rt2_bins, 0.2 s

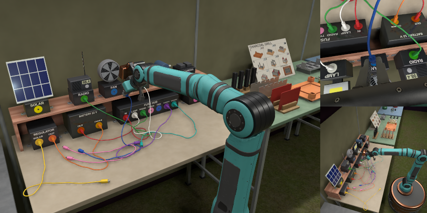R 683 237 235, 67 30 -68, -41 91 -1, 12. Base. Camera -638 446 819, 86 -25 -45, -28 -96 -1

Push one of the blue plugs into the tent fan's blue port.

0 153 137 118 128 129 113 254 128 128 128
